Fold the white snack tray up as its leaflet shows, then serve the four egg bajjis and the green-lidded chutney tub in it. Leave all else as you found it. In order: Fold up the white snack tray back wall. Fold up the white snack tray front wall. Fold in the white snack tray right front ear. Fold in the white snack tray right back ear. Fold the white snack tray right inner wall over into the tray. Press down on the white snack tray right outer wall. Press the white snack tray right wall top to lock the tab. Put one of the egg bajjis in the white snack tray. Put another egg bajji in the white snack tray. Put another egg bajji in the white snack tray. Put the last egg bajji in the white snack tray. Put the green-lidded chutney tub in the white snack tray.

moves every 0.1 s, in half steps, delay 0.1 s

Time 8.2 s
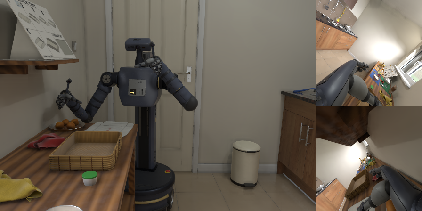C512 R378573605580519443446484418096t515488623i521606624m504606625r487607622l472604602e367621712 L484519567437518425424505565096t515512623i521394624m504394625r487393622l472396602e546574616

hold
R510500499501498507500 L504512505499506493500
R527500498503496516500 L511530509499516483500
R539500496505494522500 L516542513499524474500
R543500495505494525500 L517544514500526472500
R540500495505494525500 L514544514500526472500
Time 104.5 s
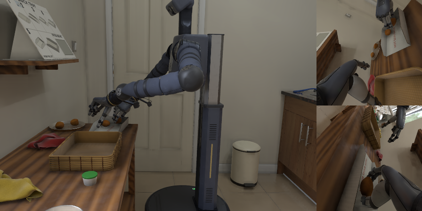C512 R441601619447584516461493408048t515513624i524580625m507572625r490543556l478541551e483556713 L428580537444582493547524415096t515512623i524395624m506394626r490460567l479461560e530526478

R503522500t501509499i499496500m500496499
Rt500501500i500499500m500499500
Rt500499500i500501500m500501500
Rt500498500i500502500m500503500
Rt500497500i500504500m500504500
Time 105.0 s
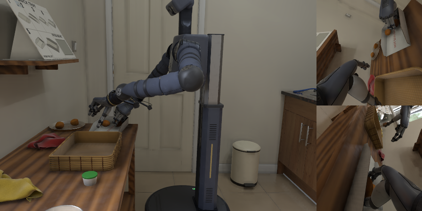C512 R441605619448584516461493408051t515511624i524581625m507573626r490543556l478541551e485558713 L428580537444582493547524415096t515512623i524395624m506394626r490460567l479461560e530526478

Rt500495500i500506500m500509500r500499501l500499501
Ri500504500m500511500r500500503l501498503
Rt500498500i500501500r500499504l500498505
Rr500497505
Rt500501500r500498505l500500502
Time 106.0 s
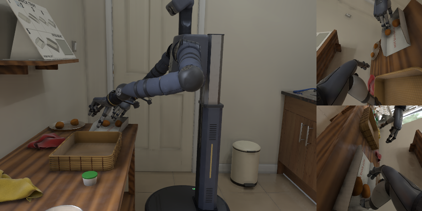C512 R440595619447584516461493408066t515506624i524588625m507587625r490540565l478539558e481555713 L428580537444582493547525415096t515512623i524395624m506394626r490460567l479461560e530526478

R426456484498494504500
R405484480498494504500
R397496480497494505500
R395500481497494505500
R397502482497494505500
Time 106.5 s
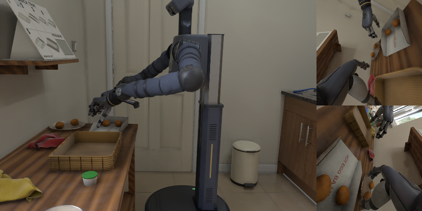C512 R417586614444582512465490407069t515505624i524589625m507589625r490540566l478539559e471548709 L428580537444582493547524415096t515512623i524395624m506394626r490460567l479461560e530526478

R397500480497492505500e464476470
R397502480497492505500e462472464
R397502480495494507500e464474460
R397502480495494507500
R400502480497494505500
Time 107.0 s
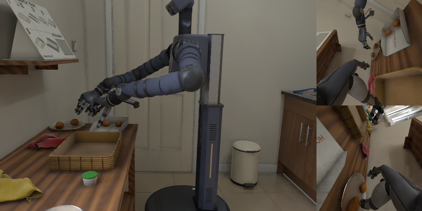C512 R389587608440579506471486405069t515504624i524589625m507589625r490540566l478539559e461541700 L428580537444582493547524415096t515512623i524395624m506394626r490460567l479461560e530526478

R406502482497494505500
R418502483497494505500
R433502488498494504500
R452500493500496503500
R477500498
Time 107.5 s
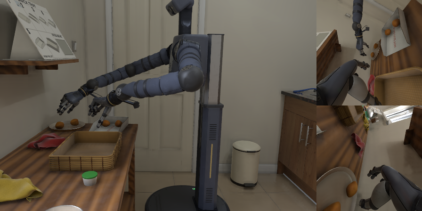C512 R366587604436577502477483404069t515504624i524589625m507589625r490540566l478539559e452532685 L428580537444582493547524415096t515512623i524395624m506394626r490460567l479461560e530526478

hold
hold
hold
hold
hold
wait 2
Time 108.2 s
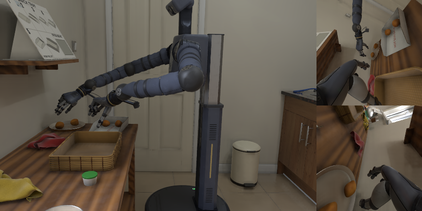C512 R365587603436577501477483404069t515504624i524589625m507589625r490540566l478539559e451531683 L428580537444582493547525415096t515512623i524395624m506394626r490460567l479461560e530526478

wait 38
R500504500
R492530499m500501500
R486558499
R483570499
R486568499t500505500i500496500m500496500
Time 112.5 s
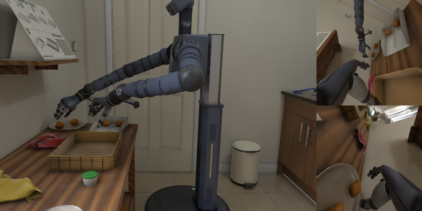C512 R363595603436577501477483404070t515504624i524589625m507589625r490540566l478539559e451532679 L428580537444582493547524415096t515512623i524395624m506394626r490460567l479461560e530526478

R487552500t500506500i500495500m500495500e489474437
R488534502i500495500m500495500e488466439
R490512503t500505500i500495500m500495500e495480463
Rt500504500i499498500m500498500e500494487
Rt500509500i499496500m500496499r500500498l501500498
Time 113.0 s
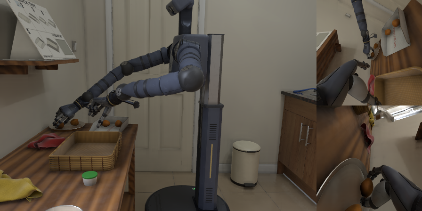C512 R360605603436577501477482404057t515511624i524582625m507583626r490540566l478539559e449528665 L428580537444582493547525415096t515512623i524395624m506394626r490460567l479461560e530526478

Rt500514499i499493500m499494499r500500497
Rl501500497
R502498499t501513498i500489499m500494499r500500497
R504486499i499487498m500495499r500500497l501500498
R507472499t501513498r500500497l500500498e507524549
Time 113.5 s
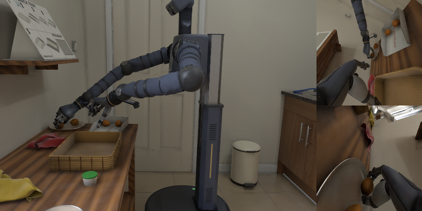C512 R360605603436577501477483404048t515516624i524582625m506577624r490540562l479539556e449528665 L428580537444582493547525415096t515512623i524395624m506394626r490460567l479461560e530526478

R508450501t502514498r500500497l500500498e511532563
R508430504i499489499m500498500l500500498e510518562
R508418504r500501497l500501498e502496553
R510420499498500501500e499482543
R507446499e498484525
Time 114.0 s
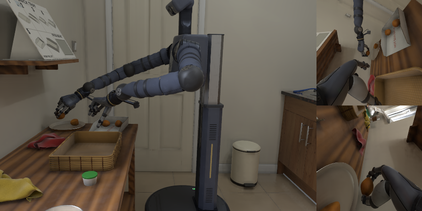C512 R363589603436577501477483404048t515515624i525581625m506575625r490541558l479540553e450532679 L428580537444582493547525415096t515512623i524395624m506394626r490460567l479461560e530526478

R504478499i498489499r499501499l500501499e499494508
Re498496501
hold
Rr500501499l500501499
hold
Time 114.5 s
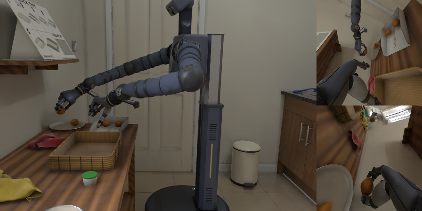C512 R363584603436577501477482404048t515516624i524581625m506575625r490542556l478542551e450529683 L428580537444582493547525415096t515512623i524395624m506394626r490460567l479461560e530526478

hold
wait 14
R530500501495506491500
R561500501490512482500
R578498505487514475500
R585496505485516473500
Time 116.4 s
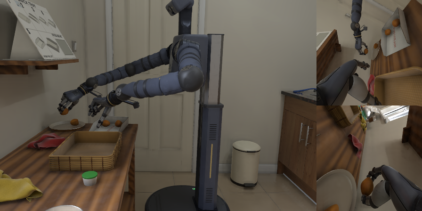C512 R370585603441581501472481406048t515516624i524581625m506575625r490542556l478542551e452533687 L428580537444582493547525415096t515512623i524395624m506394626r490460567l479461560e530526478

R589498504486516470500
R591500502486516470500t503514498r500501500
R589500504486518470500
R589502504484518469500
R589502504483516470500e526520531
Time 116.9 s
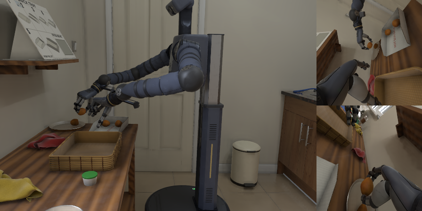C512 R394585604464593496452478415048t516515624i524581625m506575625r490543556l478542551e460540698 L428580537444582493547525415096t515512623i524395624m506394626r490460567l479461560e530526478

R589504504484516472500
R582510504486516470500
R574522504487516472500
R557550502492510481500
R540572501495504491500
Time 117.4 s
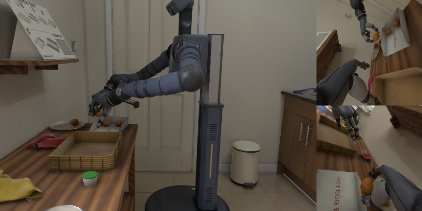C512 R418587605488598485434481427048t516515624i524581625m506575625r490543556l478542551e468548705 L428580537444582493547525415096t515512623i524395624m506394626r490460567l479461560e530526478

R523570499
R510554499
R506538500
R504528502t500511499i499491500
R502514499t500504500i500497500m500499500
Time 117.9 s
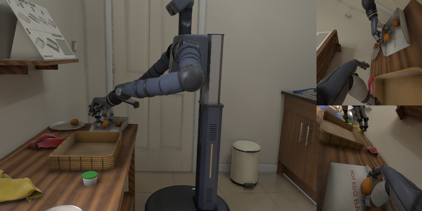C512 R424603605492598483432483429048t516515624i524581625m506575625r490543556l478542551e474555705 L428580537444582493547524415096t515512623i524395624m506394626r490460567l479461560e530526478

R500504500t500499500i500501500m500501500
Rt501498500i500502500m500502500
Rt501497500i500503500m500504500
Rt500496500i500504500m500505500
Rt499494500i499506500m500509500r500498503l500498504
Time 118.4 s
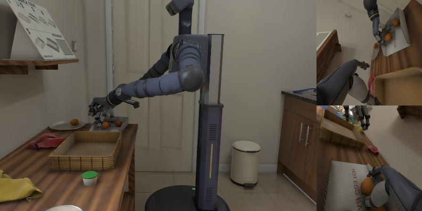C512 R424605605492598483432482429053t516513624i524584626m506578625r490543556l478542551e475556704 L428580537444582493547525415096t515512623i524395624m506394626r490460567l479461560e530526478

Rt499495500r500497504l500499503
Ri500501500r500498506l501498506
Ri500498500l501500503
R500494500i500497500m500501501l500500503
R500468500r500500502l500500502
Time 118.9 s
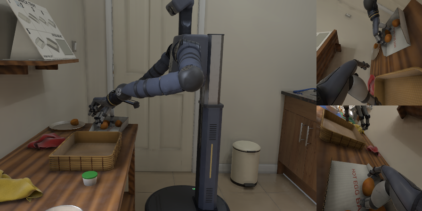C512 R424605605492598483432482429066t515507624i524589626m506586625r490540562l478540556e475556704 L428580537444582493547525415096t515512623i524395624m506394626r490460567l479461560e530526478

R498438501t500502500i500497500m500498500r500500504l501499503e481472508
R490422506499502498500t500505500i500499500r500500503l501499502e476464512
R478424511496508498500t500501500i500499500e479468512
R468448514491518495500
R460474521484526490500t500499500
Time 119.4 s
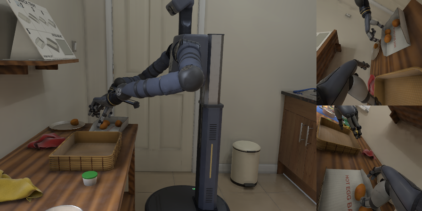C512 R422590606492598482430482431061t515510624i524586626m506585625r490540566l479539559e471550707 L428580537444582493547525415096t515512623i524395624m506394626r490460567l479461560e530526478

R454492523481528490500
R448500525479530491500
R447502527479532491500
R447502527482530491500
R447500527482530491500
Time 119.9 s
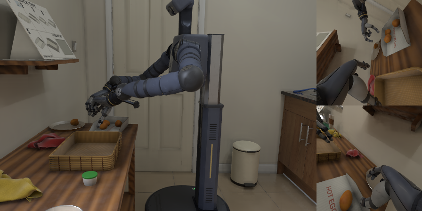C512 R409586611494594467413479455062t515509624i524586626m506585625r490540566l479539559e474552708 L428580537444582493547525415096t515512623i524395624m506394626r490460567l479461560e530526478

R447502527479530491500
R447502527481532493500
R448502525482532491500
R448502525481530490500
R447502527481530493500
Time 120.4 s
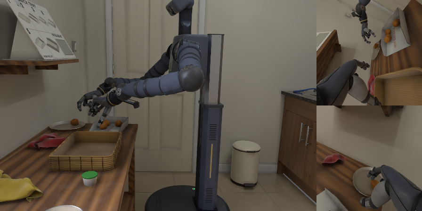C512 R395587618490588453403482486062t515509624i524586626m506585625r490540566l479539559e475556705 L428580537444582493547524415096t515512623i524395624m506394626r490460567l479461560e530526478

R448502525481530493500
R448502525482530491500e495506478
R450502524482530491500e492504478
R457500520484526493500
R476500512491516495500
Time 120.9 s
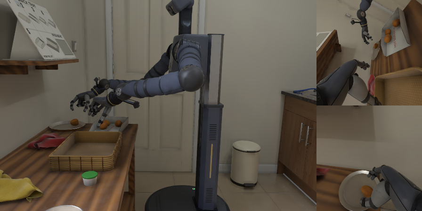C512 R380587625483579442402490516062t515509624i524586626m506585625r490540566l479539559e475558700 L428580537444582493547524415096t515512623i524395624m506394626r490460567l479461560e530526478

R491500505
hold
hold
hold
hold
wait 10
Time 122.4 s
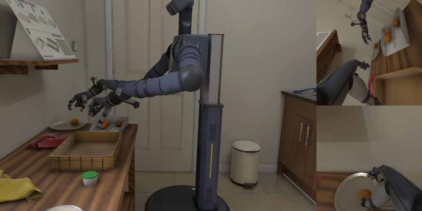C512 R377587626480577440403493523062t515509624i524586626m506585625r490540566l479539559e474559698 L428580537444582493547525415096t515512623i524395624m506394626r490460567l479461560e530526478

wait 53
R498530494
R494560487t500505500i500498500m500498500
R496570483t500501500i500499500m500499500
R496564485t500505500i500498500m500498500r500500499
R497552490t500503500i500497500m500497500r500500501
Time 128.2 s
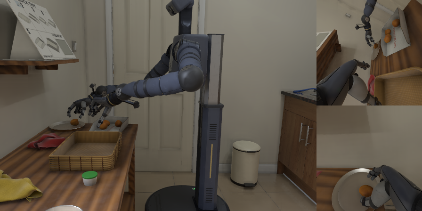C512 R376599623481577440403494523058t515511624i524584626m506584625r490540566l479539559e475561694 L428580537444582493547524415096t515512623i524395624m506394626r490460567l479461560e530526478

R498536491t500504500i500496500m500495500r500500501
R499518496t500504500i500495500m500495500
Rt500504500i500495500m501495500
Rt499500500i500499500m501500500
Rt500505500i500497500m500498500r500500498l500500499
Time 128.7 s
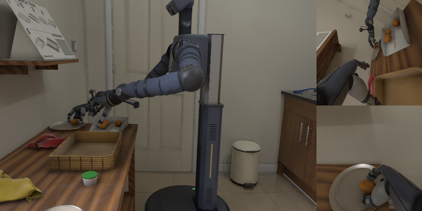C512 R375605622481577440403493523046t515517624i524578626m506577625r490540567l479539559e475563690 L428580537444582493547524415096t515512623i524395624m506394626r490460567l479461560e530526478

Rt500502500i500496500m500497500r500500499l500500501
Rt500504500i500495500m500495500l500500501
Rt500504500i500494500m500495500r500500501
Ri500494500m500501500
Rt500499500i500494500m500501500
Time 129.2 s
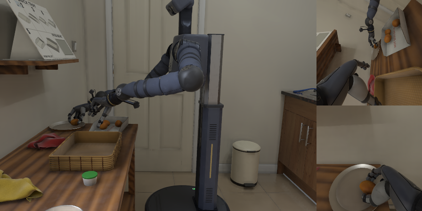C512 R375605622480577440403493523038t515520625i524572626m507574625r490540566l479539560e475563690 L428580537444582493547525415096t515512623i524395624m506394626r490460567l479461560e530526478

Rt500502499i500498499m500498499l500500499
Rt500509498i499496499m500495499r500500498l500500498
Rt501516497i499495498m500493498r500500497l501500497
Rt501516497i499494499m500493499r500500497
R501496502i499493498r500500497l501501497
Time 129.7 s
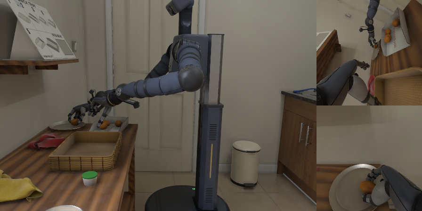C512 R375605622480577440403493523035t515522624i524570625m507574625r490540564l479539558e475563690 L428580537444582493547525415096t515512623i524395624m506394626r490460567l479461560e530526478

R501482504r500500497
R501462507t501513497m499493498r500500497l500500498
R501440507r500500497l500500498e493484526
R503426510e490480529
R503422510t501514497r500501497l500501498e490478529
